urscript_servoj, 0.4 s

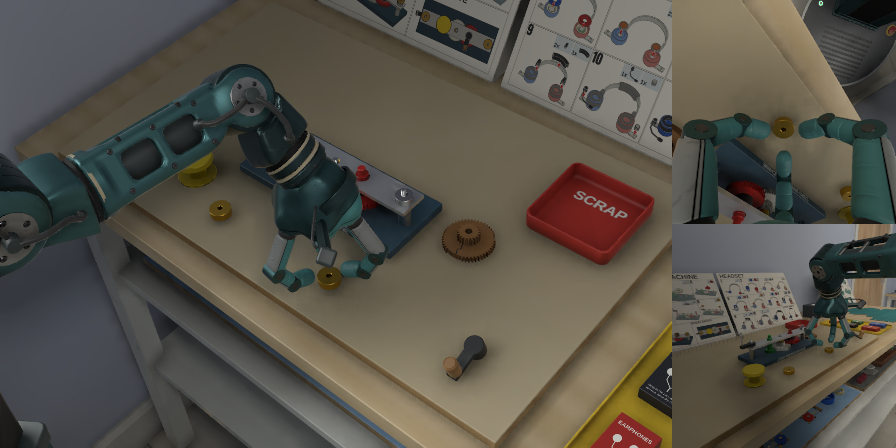R joints 42 -1 90 -37 -72 -111, 281 -265 39, 0 -1 -100, 24 97 -1, 36, tips 0 -26 137, 23 13 137, -23 13 137. Torso joints 813. Base. Camera -441 -454 894, 67 16 -72, 13 -99 -9
servoj([0.7258, -0.0138, 1.5788, -0.6491, -1.2582, -1.9450])
rq_move(192)
set_thumb([0.000, -0.026, 0.137])
set_index([0.023, 0.013, 0.137])
set_middle([-0.023, 0.013, 0.137])
set_torso([0.813])
set_base([0.000, 0.000, 0.0000])

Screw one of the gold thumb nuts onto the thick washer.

servoj([0.7263, 0.0005, 1.4760, -0.6685, -1.1880, -1.8881])
set_middle([-0.023, 0.014, 0.137])
set_base([0.000, 0.000, -0.0004])
